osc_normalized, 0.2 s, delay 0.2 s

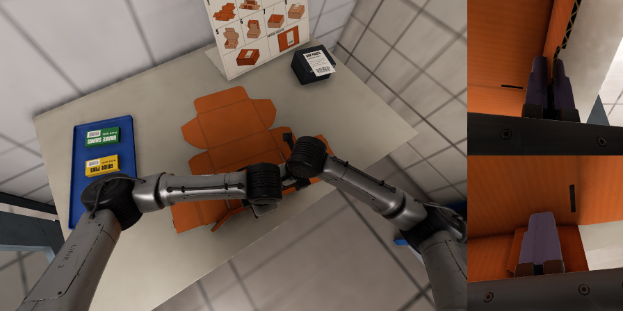R 403 -193 44, 0 1 -100, 25 -97 -1, 0. L 346 -84 57, 0 0 -100, -97 -25 0, 3. Base. Head -6 66. Camera 220 -6 677, 41 -4 -91, -11 -99 0

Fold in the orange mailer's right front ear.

[0.125, -0.087, -0.002, 0.000, 0.000, 0.000, 1.00, -0.002, 0.000, 0.006, 0.002, 0.003, -0.009, 0.16, 0.000, 0.000, 0.000, 0.000, 0.000]
